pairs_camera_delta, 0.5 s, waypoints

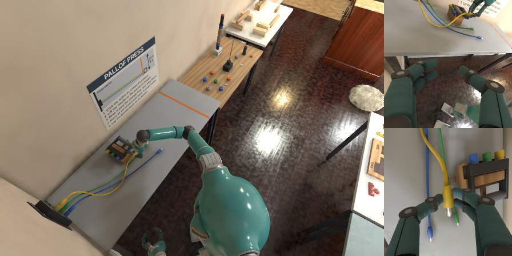R -372 170 1424, -39 53 75, -72 -69 11, 14, tips 0 -16 144, 12 15 147, -12 15 146. L -210 540 1130, -41 -33 85, 76 -64 12, 40, tips 0 29 145, 12 -28 146, -12 -28 146. Base. Camera 1405, 4 -58 -81

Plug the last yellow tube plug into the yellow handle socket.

R: position x=-146 y=+12 z=-33 rotation rx=+9.8 ry=-12.9 rz=+3.0 grip=-14 thumb thumb_x=+0 thumb_y=+31 thumb_z=-18 index index_x=+0 index_y=-27 index_z=-14 middle middle_x=+0 middle_y=-25 middle_z=-13 | L: position x=+0 y=+0 z=+0 rotation rx=+0.1 ry=+0.0 rz=+0.0 grip=+1 thumb thumb_x=+0 thumb_y=+0 thumb_z=+0 index index_x=+0 index_y=+0 index_z=+0 middle middle_x=+0 middle_y=+0 middle_z=+0 | base forward=+0 left=+0 turn_left=+0.0
